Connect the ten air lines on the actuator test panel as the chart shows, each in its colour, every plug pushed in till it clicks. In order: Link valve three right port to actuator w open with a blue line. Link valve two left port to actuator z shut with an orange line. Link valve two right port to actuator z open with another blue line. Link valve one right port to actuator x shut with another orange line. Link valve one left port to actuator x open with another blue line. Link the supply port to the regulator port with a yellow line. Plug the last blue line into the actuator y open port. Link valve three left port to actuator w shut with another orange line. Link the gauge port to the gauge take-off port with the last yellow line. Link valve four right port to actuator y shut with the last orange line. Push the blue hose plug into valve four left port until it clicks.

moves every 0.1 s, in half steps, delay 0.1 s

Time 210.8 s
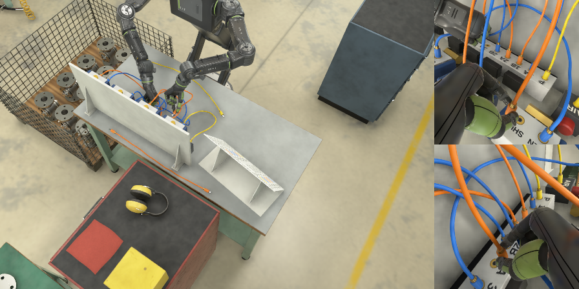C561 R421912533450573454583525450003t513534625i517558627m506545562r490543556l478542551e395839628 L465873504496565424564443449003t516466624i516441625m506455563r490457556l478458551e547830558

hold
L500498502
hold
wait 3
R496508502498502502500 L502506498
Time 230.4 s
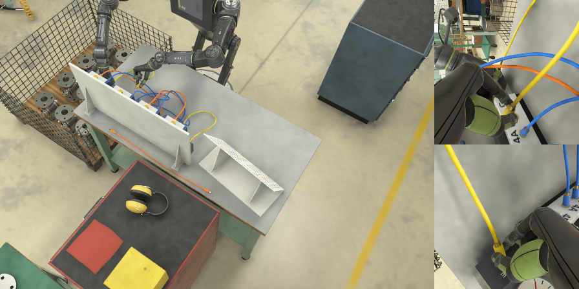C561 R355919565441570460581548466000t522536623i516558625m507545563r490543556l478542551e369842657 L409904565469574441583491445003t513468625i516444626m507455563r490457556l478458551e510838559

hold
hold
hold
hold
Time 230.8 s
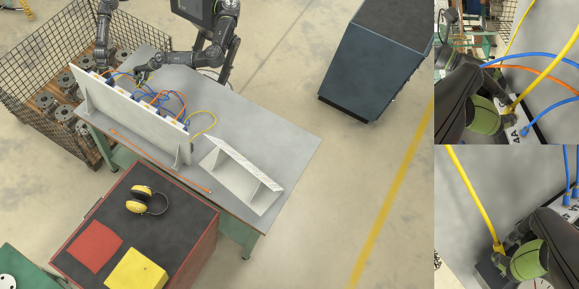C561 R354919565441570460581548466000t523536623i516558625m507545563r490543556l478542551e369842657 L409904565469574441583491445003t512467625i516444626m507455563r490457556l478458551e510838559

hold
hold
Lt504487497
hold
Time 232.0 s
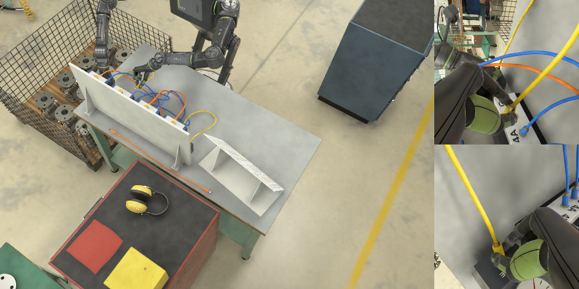C561 R355919565441569459580548465001t523535623i516557625m507545563r490543556l478542551e368840658 L408904564469574441583491445002t512466625i516444626m507455563r490457556l478458551e510838559

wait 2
Rt496520493
hold
Ri503478490
hold
Rt497517494i503481492
Rt499507498i502492498
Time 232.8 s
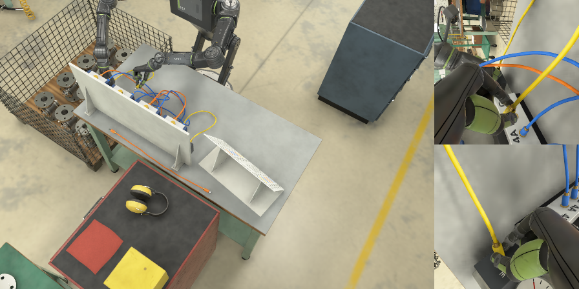C561 R355919565441569459580548465001t523535623i516557625m507545562r490543556l478542551e368840658 L408904564469574441583491445001t512466625i516445626m507455563r490457556l478458551e510838559

Rt500499500i500501500
Rt500497500i499502500
Rt500496500i500504500
Rt496493500i499508499m500499504r500498503l500499503
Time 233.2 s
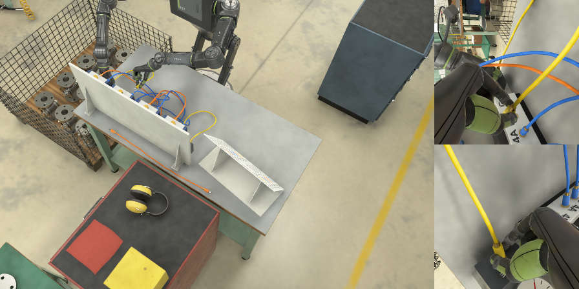C561 R355919565441569459580548465005t523532624i516560626m507545563r490543556l478542551e368840658 L408905564469574441583491445001t512466625i516445626m507455563r490457556l478458551e510838559

Rt494493500i499508499r500499503
Rt494497501i499505500m500499508r500498506l501498506
Rt495500500i499501500r500500504l500499503 L504498502
R504498504498502502500t497501500m500500503r500500502l500500503
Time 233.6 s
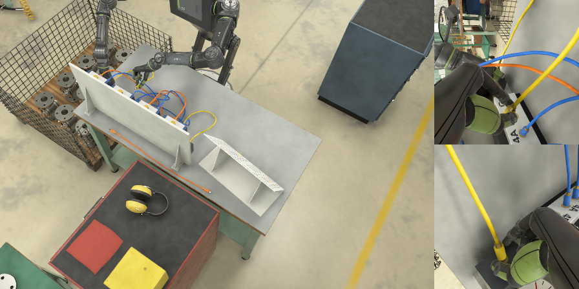C561 R354919565441569459580548465015t517526624i516568625m507544569r490541561l478540556e368840658 L408904564469574441583491445001t512466625i516445626m507455563r490457556l478458551e510838559

R506498508494504506500m499500502r500500502l500500502
R507498512489506509500m499500502r500500502
R509500517485508511500m500500503
R511500515485508509500r500500502l501500501e493498514
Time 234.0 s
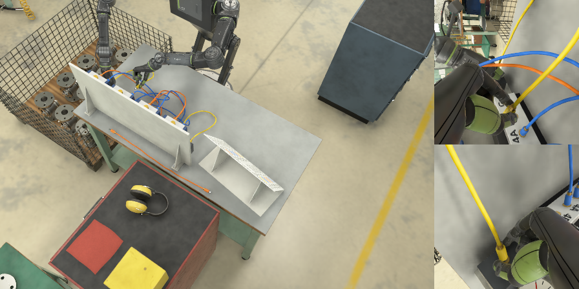C561 R355919566436564457577550460013t515527624i515567625m506543572r490541564l478540558e367838660 L408905564469574441583491445001t512466625i516445626m507455563r490457556l478458551e511839559

R511498511488506505500m500500502e493510516
R508498506492504504500e495512512
Rr500499501l500499501e500506500
hold
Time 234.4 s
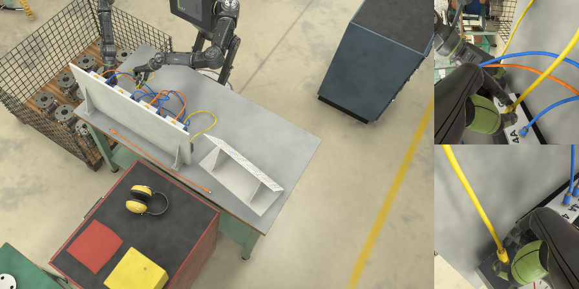C561 R356920568432558455573550453013t515527624i515567625m506543574r490541565l479540559e366838663 L408905564469574441583491445001t513466625i516445626m507455563r490457556l478458551e511839559

Rt500502500i500497500
Rt500504500i500496500
Ri500496500
Rt499503500i500496500
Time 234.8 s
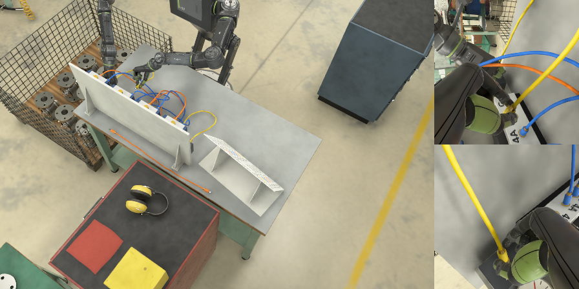C561 R356920568432558455573550453009t515530624i515564625m506543574r490540566l478539560e366838663 L408905564469574441583491445001t513466625i516445626m507455563r490457556l478458551e511839559

Rt500503500i501496500
Ri501496500
Rt500503500i500495500
Rt500503500i499500500
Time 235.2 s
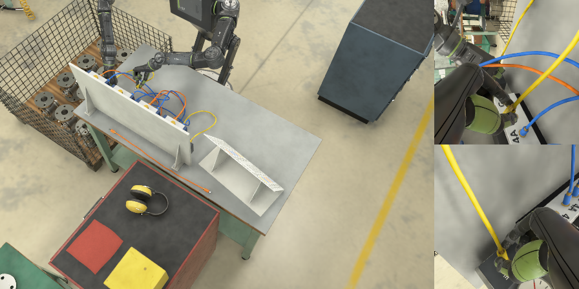C561 R356920568432558455573550453004t515533624i516561626m506543574r490540566l478539560e366838663 L408905564469574441583491445000t513465625i516446626m507455563r490457556l478458551e511839559

Rt500501500i500498499 Lt501491497i501506498
Rt500505499i501493498m500500499r500500499l501501499
Rt501510497i502488496m500500497r500500497l501500497 Lt501492497
Rt501512496i502487496
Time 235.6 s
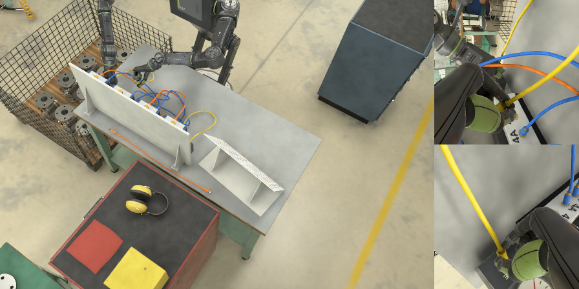C561 R356920568432558455573550453003t515533624i516559625m506544574r490540565l479539559e366838663 L408905564469574441583491445000t514460624i517449625m507455563r490457556l478458551e511839559

Rt501513496i502487496m500500497r500500497l501500497
Rm500500497r500500497l501501497 Lt501493498
Rm500500497
Rm500500497r500500497l500500498
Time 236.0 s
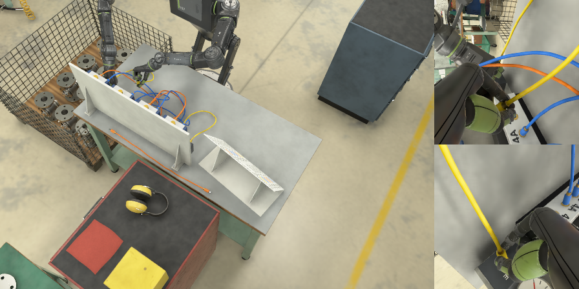C561 R356920568432558455573550453002t515534624i516558625m506544570r490540561l479540555e366838663 L408905564469574441583491445000t514460624i517449625m507455563r490457556l478458551e511839559

Rm500500497l500500498
Rt501514496i502486495m500500497r500501497l500500498
R502496500t502523491i504477490m500500497l500501499
R500496496t503529487i506471486m500500497l500501499
R498496492t503529487i505471485r500501499l500501499
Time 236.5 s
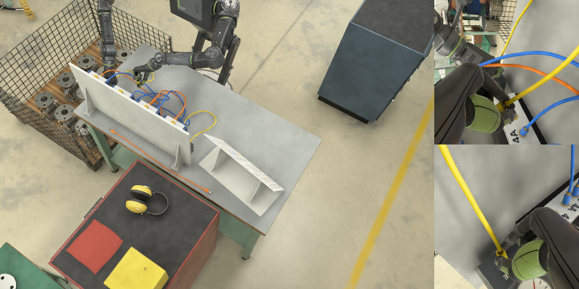C561 R356919568432558455573550453001t515535624i517558626m506544565r490541558l479540553e366838663 L408905564469574441583491445000t514460624i517449625m507455563r490457556l478458551e511839559

R493496486t503529487i504470485m500501498l500501499
R489496479r499501499l500501499
R485496475i505470485r499501499
R485498477
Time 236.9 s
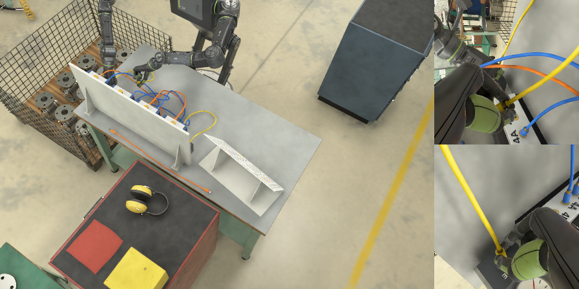C561 R355919566432559456573550453001t517535624i517558625m506545563r490542557l478542551e367838661 L409904565469574441583491445000t514460624i517449625m507455563r490457556l478458551e510839559

hold
hold
R494498494
R498498498t501527488i505473486r500501499
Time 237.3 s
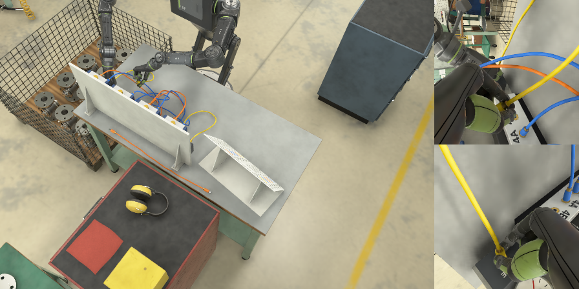C561 R355919566432559456573550453001t518535624i516557625m506545563r490542556l478542551e368838659 L409904565469574441583491445000t514460624i517449625m507455563r490457556l478458551e510839559

R500500502t501526489i505474487
R502498504t501525490i505475489
R504498504t501524490i504476489
Ri504477490
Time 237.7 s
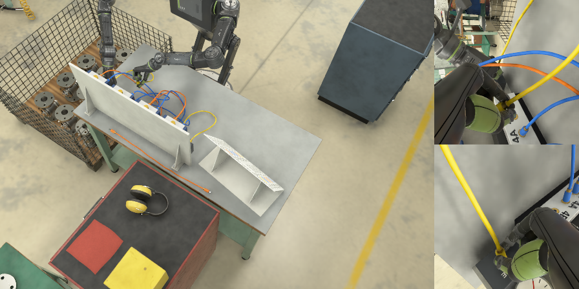C561 R355919566432558456573550453002t517535624i516558625m506545563r490543556l478542551e367838661 L408905564469574441583491445000t514460624i517449625m507455563r490457556l478458551e510839559

Rt502523491
hold
Rt501522492i502477490
R502500502t501521492i502478490
R500500500t501516494i501483493
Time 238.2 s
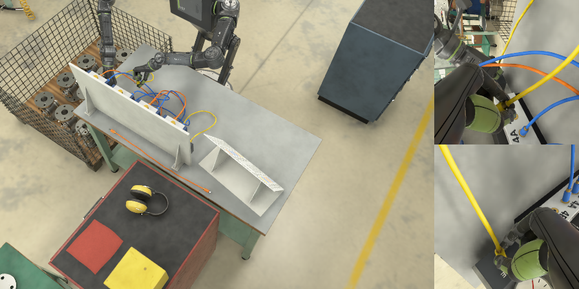C561 R355919566432558455573550453002t517535624i518558626m506545563r490543556l478542551e367838661 L408905564469574441583491445000t514460624i517449625m507455563r490457556l478458551e510839559

R498500498t501506498i501494498
R498498496t500499500i501501500
Rt500497500i501503500
R500498500t500495500i501505500
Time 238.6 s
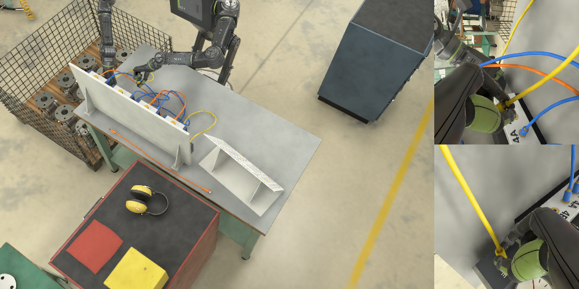C561 R355919566432558456573550453003t517533624i517559626m506545563r490543556l478542551e367838661 L409904564469574441583491445000t514460624i517449625m507455563r490457556l478458551e511839559

R510490507504500498500t499490500i499511500m500499505r500498504l501498502
R521480517506500496500t499492500m500500506r500499503l501497503
R530468534508502492500t499496500i498505499m500500506r500498507l500499504
R533464552509506490500m500500506r500500504l500499503
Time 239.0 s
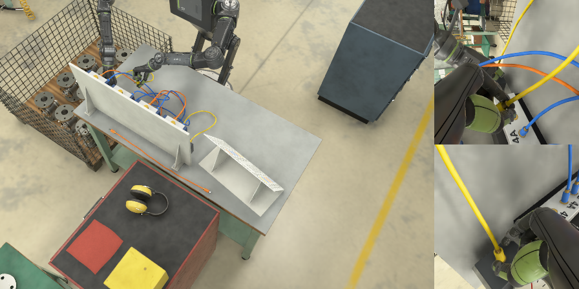C561 R356918567433560457574550454017t516525624i517569626m506544567r490541559l479540553e366836662 L408905564469574441583491445000t514460624i517449625m507455563r490457556l478458551e510839559

R524470571500514492500t499500500i499499500m500499505r500500503
R515484589492520492500r500500502l500500502
R519496593486526491500r500500502l501500502 L496496498
R527500590482530493500m500500501r500500502 L488494491t500492498
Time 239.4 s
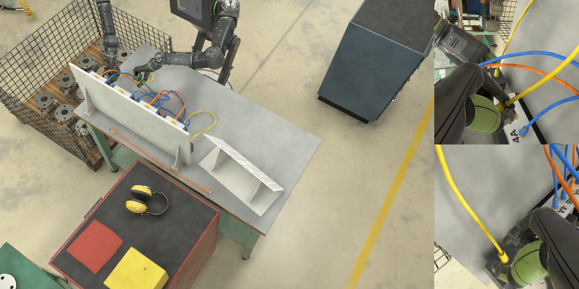C561 R361913582433565463572545448018t515524624i516570625m507544573r490541563l478539556e361833675 L409905564469574441583491445000t514460624i517449625m507455563r490457556l478458551e511839559

R530496576480530493500r500500502l501500502 L475496477
R529490558480530493500l500500502 L462500462t500492497
R524482541480530493500r500499501 L449510451i501507497
R518472531480530493500 L441520453502500500500t501492497i501509497
